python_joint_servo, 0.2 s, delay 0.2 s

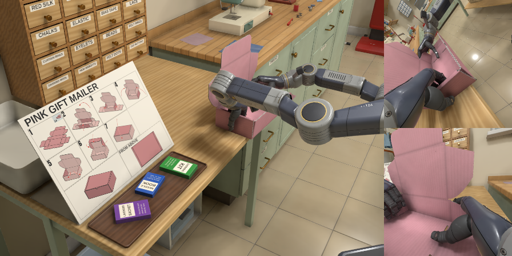R joints 22 41 -31 54 83 -39 -25, 698 -111 820, 25 73 -64, 92 2 38, 74, tips 32 8 125, 21 98 125, 4 97 126, -12 92 122, -27 93 108. L joints 12 76 -63 23 97 -77 -94, 668 108 826, 18 -1 -98, 7 100 0, 25, tips 15 -34 125, 21 -73 125, 4 -76 125, -13 -70 122, -28 -90 109. Torso joints 496. Base. Camera 171 1157 1554, 45 -71 -54, -84 -54 0
right.servo_j([0.392, 0.712, -0.533, 0.941, 1.446, -0.688, -0.429])
right.gripper.move(0.074)
right.move_thumb(0.032, 0.008, 0.125)
right.move_index(0.021, 0.098, 0.125)
right.move_middle(0.004, 0.097, 0.126)
right.move_ring(-0.012, 0.092, 0.122)
right.move_little(-0.027, 0.093, 0.108)
left.servo_j([0.204, 1.332, -1.105, 0.404, 1.699, -1.342, -1.638])
left.gripper.move(0.025)
left.move_thumb(0.015, -0.034, 0.125)
left.move_index(0.021, -0.073, 0.125)
left.move_middle(0.004, -0.076, 0.125)
left.move_ring(-0.013, -0.070, 0.122)
left.move_little(-0.028, -0.090, 0.109)
torso.move(0.496)
base.move(0.000, 0.000, 0.000)

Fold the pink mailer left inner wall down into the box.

right.servo_j([0.378, 0.697, -0.528, 0.918, 1.463, -0.676, -0.490])
right.gripper.move(0.086)
right.move_thumb(0.015, -0.003, 0.125)
right.move_index(0.021, 0.096, 0.126)
right.move_middle(0.004, 0.096, 0.126)
left.servo_j([0.196, 1.340, -1.101, 0.390, 1.701, -1.347, -1.639])
left.gripper.move(0.000)
left.move_thumb(0.020, -0.070, 0.105)
left.move_index(0.020, -0.050, 0.119)
left.move_middle(0.004, -0.066, 0.122)
left.move_ring(-0.012, -0.063, 0.120)
left.move_little(-0.028, -0.086, 0.110)
